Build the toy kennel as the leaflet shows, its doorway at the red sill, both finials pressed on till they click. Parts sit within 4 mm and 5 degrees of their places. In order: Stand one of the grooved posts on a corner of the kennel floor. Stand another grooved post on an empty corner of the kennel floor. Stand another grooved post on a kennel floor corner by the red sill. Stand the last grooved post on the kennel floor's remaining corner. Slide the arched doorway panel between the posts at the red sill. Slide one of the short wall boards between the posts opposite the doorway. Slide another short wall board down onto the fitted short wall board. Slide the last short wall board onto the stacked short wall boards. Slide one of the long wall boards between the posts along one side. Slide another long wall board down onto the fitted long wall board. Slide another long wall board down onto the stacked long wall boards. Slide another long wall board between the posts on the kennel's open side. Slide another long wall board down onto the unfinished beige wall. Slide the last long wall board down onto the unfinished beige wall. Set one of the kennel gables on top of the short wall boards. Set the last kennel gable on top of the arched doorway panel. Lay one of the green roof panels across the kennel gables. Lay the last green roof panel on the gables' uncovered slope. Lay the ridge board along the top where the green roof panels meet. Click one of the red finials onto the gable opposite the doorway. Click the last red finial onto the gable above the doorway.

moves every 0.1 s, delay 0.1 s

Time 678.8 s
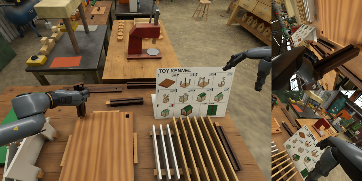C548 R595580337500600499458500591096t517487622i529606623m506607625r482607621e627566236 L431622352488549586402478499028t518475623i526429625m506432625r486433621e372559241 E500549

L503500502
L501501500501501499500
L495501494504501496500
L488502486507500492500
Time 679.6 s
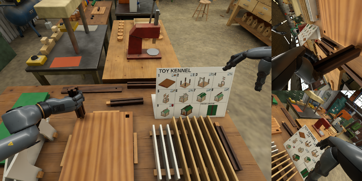C548 R595580337500600499458500591096t517487622i529606623m506607625r482607621e627566237 L425624345495536593400493498028t517476623i526430625m506432625r486433620e375572223 E500549

L496507496503500497500r500504499
L498508497
L499508498
L499507499
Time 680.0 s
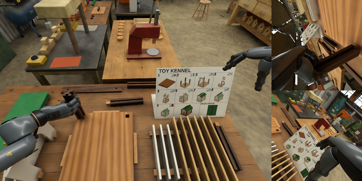C548 R595580337500600499458500591096t517487622i529606623m506607625r482607621e627566236 L423627343496532595400497497028t517475623i526430625m506432625r486433620e376575220 E500549

L500504500
hold
hold
hold
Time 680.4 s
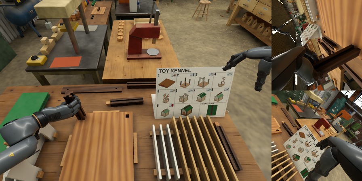C548 R595580337500600499458500591096t517487622i529606623m506607625r482607621e627566236 L423628344496532595400497497028t517476623i526430625m506432625r486433620e376576220 E500549

Lt504467488i498520494m500511496r500503500
Lt501488498i500507499m500504499r500501500
Lt500501500i500499500m500499500r500499500
L500501500t500501500i500499500m500499500
L500501500500500500500t500501500i500498500m500498500r500497500
Lt500501500i500498500m500498500r500497500
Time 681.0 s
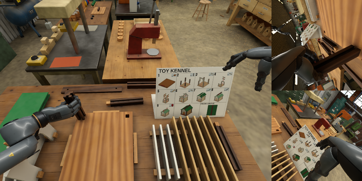C548 R595580337500600499458500591096t517487622i529606623m506607625r482607621e627566236 L423628343496533594400497497033t517479624i526428625m506430625r486432620e376576220 E500549

Lt500505499i501495500m500495499r499494500
Lt500510499i501491500m500491499r499490501
Lt500507500i501494500m500493500r499493501
Lt500503500i500498500r500496500
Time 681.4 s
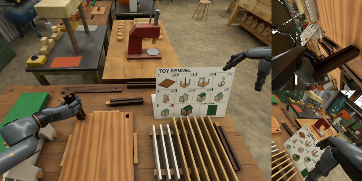C548 R595580337500600499458500591096t517487622i529606623m506607625r482607621e627566236 L423628343496532595400497497047t517485623i526421625m506423624r485423621e376576220 E500549

Lt500499500i500501500r500499500
hold
hold
L500497492
L500493483
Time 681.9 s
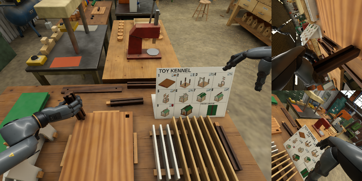C548 R595580337500600499458500591096t517487622i529606623m506607625r482607621e627566236 L423628342496532595400497497048t517486623i527421625m506421625r485421621e377575219 E500549

L501485477
L501477477
L501469484
L501465492
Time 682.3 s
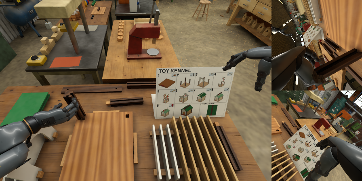C548 R595580338500600500458500591096t517487622i529606623m506607625r482607621e627566237 L423618334496533594400497497048t517486623i527421625m506421625r485421621e377567210 E500549

L501469498
L500478500
L500488500
L500496500
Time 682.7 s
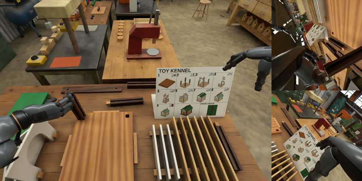C548 R595580337500600499458500591096t517487622i529606623m506607625r482607621e627566236 L423609333496533594400497497048t517486623i527421625m506421625r485421621e376560208 E500549

hold
hold
hold
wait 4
B500500505
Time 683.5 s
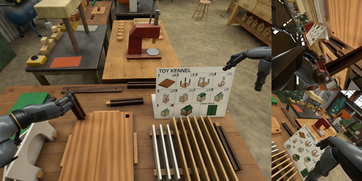C548 R595580337500600499458500591096t517487622i529606623m506607625r482607621e627566236 L423608333496532595400497497048t517486623i527421625m506421625r485421621e376560208 E500549

B500500518
L499501499 B500500536
R498500501 L498501499 B500500553
B500500563
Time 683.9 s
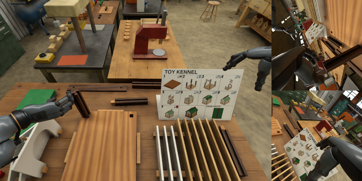C548 R594581338500600500458500591096t517487622i529606623m506607625r482607621e627566236 L423609333496532595400497497048t517486623i527421625m506421625r485421621e376560208 E500549

L498500500 B500500565
R499499500500499500500 B500500560
B500500549
R502500499 B500500533
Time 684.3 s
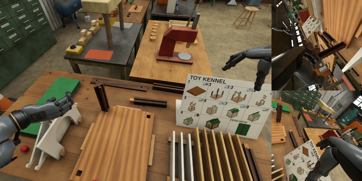C548 R594580338500600499457500590096t517487622i529606623m506607625r482607621e627566237 L423609332496532595400497497048t517486623i527421625m506421625r485421621e377560208 E500549

B500500514
R502500499500501500500 L502500501
hold
hold
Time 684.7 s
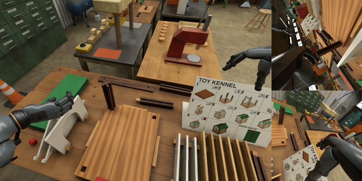C548 R595580337500600499458501591096t517487622i529606623m506607625r482607621e627566236 L423609333496532595400497497048t517486623i527421625m506421625r485421621e376560208 E500549

hold
hold
L491497503499496498500t500501500i500499500m500499500r500499500
L481493507498491497500
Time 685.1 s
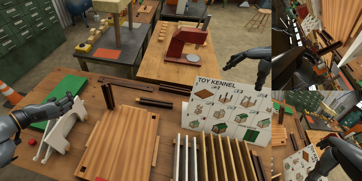C548 R595580337500600499458501591096t517487622i529606623m506607625r482607621e627566236 L422608333495533594400498495049t517486623i527421625m506421625r485421621e377560208 E500549

L472489510498487495500
L467487512497485494500
L464486513497483494500
L464486514497483493500
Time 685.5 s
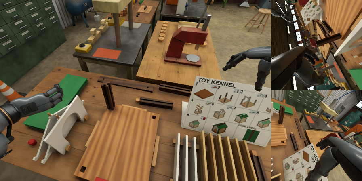C548 R595580337500600499458501591096t517487622i529606623m506607625r482607621e627566236 L408603338478538590404505474050t517486623i527420625m506420625r484420621e378562206 E500549

L468486514496483492500
L472486514496483492500
L477486513496484491500
L481487512496485490500
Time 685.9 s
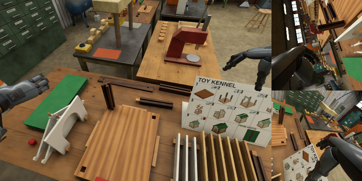C548 R595580337500600499458501591096t517487622i529606623m506607625r482607621e627566236 L395598344462548580414515451050t517486623i527420625m506420625r484420621e378566208 E500549

L485488512496485490500
L488488512495485489500
L493489513495486489500
L499490514495487488500
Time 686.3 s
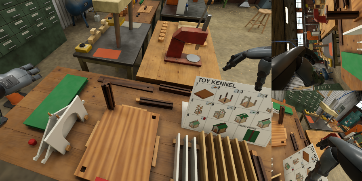C548 R595580337500600499458501591096t517487622i529606623m506607625r482607621e627566236 L389593349455560566430523432050t517487623i527420625m506420625r484420621e377571214 E500549

L506492515495488487500
L512494516494488487500
L518495517493489487500
L525497518493490486500
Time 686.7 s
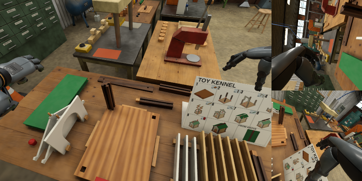C548 R595580337500600499458501591096t517487622i529606623m506607625r482607621e627566236 L394591355458574552449528419050t517487623i527420625m506420625r484420621e375573226 E500549

L532498520493490486500e499505541
L538498521493491486500
L545498521493493486500
L549498520493494487500
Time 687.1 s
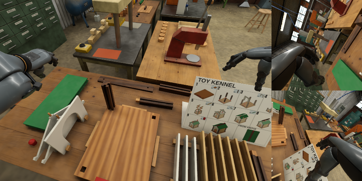C548 R595581337500600499458501591096t517487622i529606623m506607625r482607621e627566236 L410591363469587538467528410050t517487623i527420625m506420625r484420621e375575246 E500549

L551498519494495488500
L552499517494496489500
L552502516494497491500
L552504515494498492500
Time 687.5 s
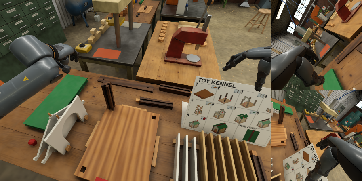C548 R595581337500600499458501591096t517487622i529606623m506607625r482607621e627566236 L433592371481594527477523405050t517487623i527420625m506420625r484420621e383581267 E500549

L552508513495498492500
L551511511495498493500
L551514509495499494500
L551517507496500494500
